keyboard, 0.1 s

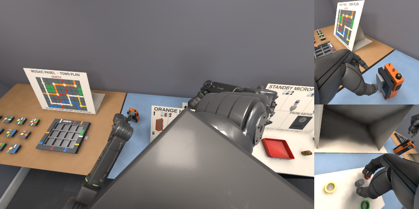R 252 697 402, 0 100 0, -85 0 -52, 32, tips 13 17 105, 20 61 105, 5 61 105, -8 34 56, -18 32 50. L -184 596 295, 25 84 49, 91 -2 -42, 26, tips 13 -13 104, 13 -66 105, 5 -36 62, -8 -34 55, -18 -33 50. Base. Head -45 57. Camera 737, 0 84 54, 100 0 0

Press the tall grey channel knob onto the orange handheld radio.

R> f1 x1 L> x1
